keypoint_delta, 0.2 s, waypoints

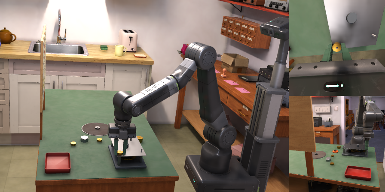R -30 718 1375, 0 100 0, 98 0 20, 24. Base. Camera 798, 3 32 95, 99 -10 0

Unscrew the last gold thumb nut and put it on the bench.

R499500500521499491481499511 B500500500
